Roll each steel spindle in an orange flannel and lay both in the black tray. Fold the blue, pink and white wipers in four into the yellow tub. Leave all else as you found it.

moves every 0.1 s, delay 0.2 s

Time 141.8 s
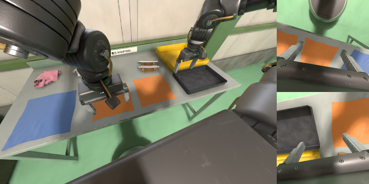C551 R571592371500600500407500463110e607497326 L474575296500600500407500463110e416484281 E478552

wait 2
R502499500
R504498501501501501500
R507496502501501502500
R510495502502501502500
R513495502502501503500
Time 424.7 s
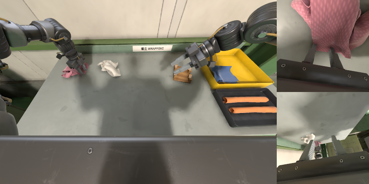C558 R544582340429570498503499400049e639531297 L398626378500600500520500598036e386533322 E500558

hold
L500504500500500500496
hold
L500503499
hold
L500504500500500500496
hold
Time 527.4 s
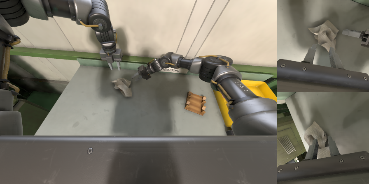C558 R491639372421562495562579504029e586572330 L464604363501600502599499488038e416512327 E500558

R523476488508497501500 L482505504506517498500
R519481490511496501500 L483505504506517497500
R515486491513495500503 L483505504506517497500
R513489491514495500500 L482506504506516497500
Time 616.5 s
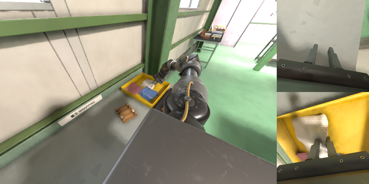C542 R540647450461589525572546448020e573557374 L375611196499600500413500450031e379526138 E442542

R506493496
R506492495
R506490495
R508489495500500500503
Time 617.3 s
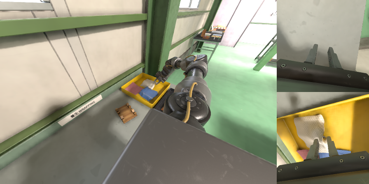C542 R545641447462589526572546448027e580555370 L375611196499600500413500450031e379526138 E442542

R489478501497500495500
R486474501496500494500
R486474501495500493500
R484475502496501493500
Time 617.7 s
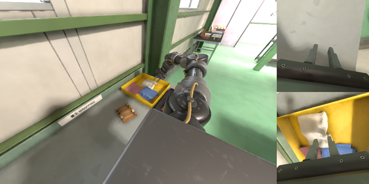C542 R543633447466591523574541446027e578554371 L375611196499600500413500450031e379526138 E442542

R481477502496501493500
R480478503496500494500
R479478503496500494500e460484514 Le500501500
R480479503496500494500e460482512
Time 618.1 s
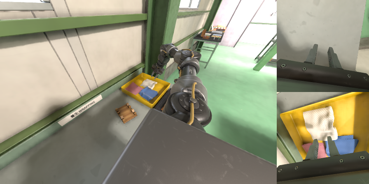C542 R536622447475595517577530443027e568551377 L375611196499600500413499450031e379526138 E442542

R482480503497500495500e459481509
R485484502497500496500e462484507
R489488502498500497500e469486504
R494492501499500498500e480491502
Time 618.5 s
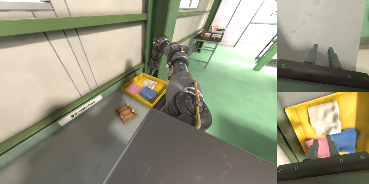C542 R528614449483598512579521442027e551545382 L375611196499600500413500450031e380527138 E442542

R498496501e491494500
R500500500500500499500
hold
hold
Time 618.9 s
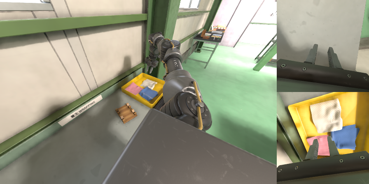C542 R525610449486598510580517442027e543541383 L375611196500600500413500450031e380527138 E442542

hold
hold
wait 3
R499501499499504500500
R498501498499509500503
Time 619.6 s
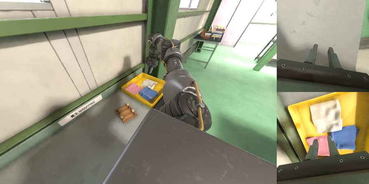C542 R525610449486599510580517442027e543540383 L375611196499600500413500450031e379527138 E442542

R496502497498513500500
R495502496498517499500
R495503496498518499500e503497499
R494503496498518499503e503496499
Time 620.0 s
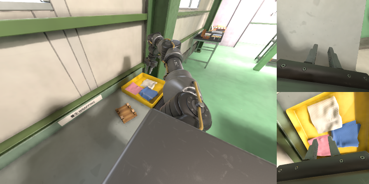C542 R524611448488599510571515431030e543541383 L375611196499600500413500450031e379527138 E442542

R495503495497518500500
R494502495497519500500
R495503496497519499500
R494503496497518499504
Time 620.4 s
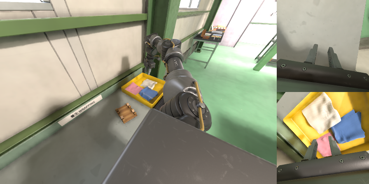C542 R521612447491599509549512414033e544540383 L375611196499600500413500450031e379527138 E442542

R494503495498518499500
R494502495498518499500
R495502495497518500500
R495503496497518500504
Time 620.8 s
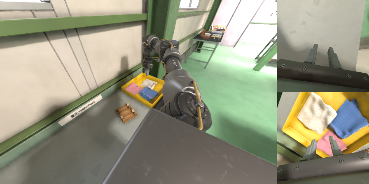C542 R519613445495600507525508403037e541541383 L375611196500600500413500450031e380527138 E442542

R494503496498518499500
R494503496498518499500
R494502495497518499500
R495503495497519499503
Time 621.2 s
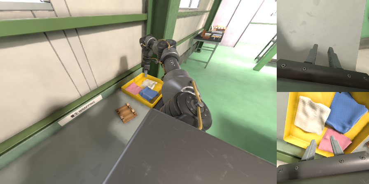C542 R516614443498600505499505400041e538541383 L375611196499600500413500450031e379527138 E442542

R494503495498519499500
R494503496498518500500
R494504496500518500500
R495506497503518500504
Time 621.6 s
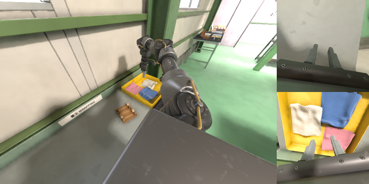C542 R514616441500600502472501404044e535540384 L375611196499600500413500450031e380527138 E442542

R495508497505517500500
R495508498506517501500e519503499
R495508498506518501500e518501498
R495508498506518501504e516504498
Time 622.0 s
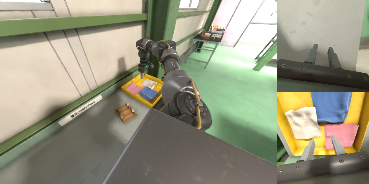C542 R512619440500600506448505415048e538542384 L375611196499600500413500450031e379527138 E442542

R495508498506517501500
R496508499506517500500
R495508499507518500500
R495508498507518501504
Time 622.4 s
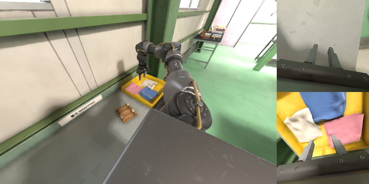C542 R510622439502599515428512431052e545543383 L375611196499600500413500450031e380527138 E442542

R496508497506517501500
R496508497506517501500
R495508498506517500500
R495508498506517500504
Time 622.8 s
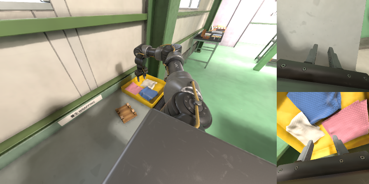C542 R508625439506597523413517453056e546546383 L375611196499600500413500450031e379527138 E442542

R495508498506517500500
R496508498507518501500
R496508498507517501500
R497508497506517501503
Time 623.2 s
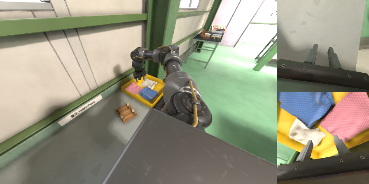C542 R506629438513595529404520478060e544547383 L375611196499600500413500450031e380527138 E442542

R497507497505516500500e486499501
R497506498505514500500
R496504499504511500500
R498504498503508500500
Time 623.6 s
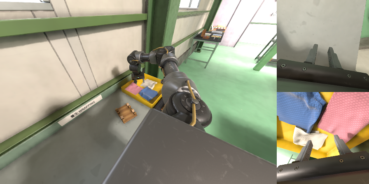C542 R504632437520592534402520504063e539549384 L375611196499600500413500450031e379527138 E442542

R499502499
hold
R501500500500501500500
hold
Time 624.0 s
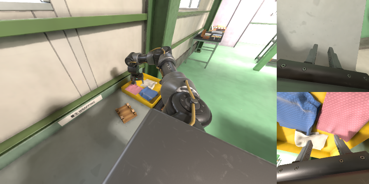C542 R503634436523591535403520514063e536549384 L375611196500600500413500450031e379527138 E442542

R500500500500500500500
R500499499500499500500
R500497499498496500500
R500495499497492500497
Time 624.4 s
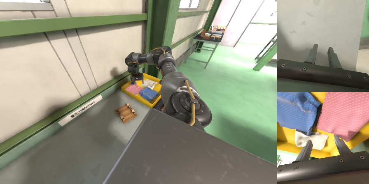C542 R504634436523591535403520514063e536549384 L375611196499600500413500450031e379527138 E442542

R500493498495488500500
R499491497493485501500
R499490498493484501500
R500490497493483500497
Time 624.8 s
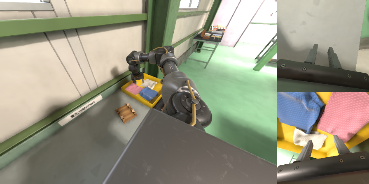C542 R503632436519593533402520500060e538549384 L375611196499600500413500450031e379527138 E442542

R499489497493483500500
R499489497493483500500
R499490497493484500500
R500490497493484501496
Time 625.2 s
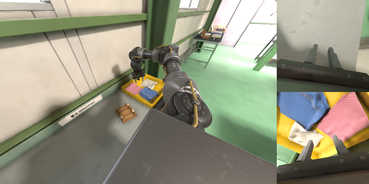C542 R503627435511596527405518474057e543547384 L375611196499600500413500450031e379527138 E442542

R500490497493483501500e502490499
R500490496493483500500e499487499
R500489496493484500500
R500489496493484500495
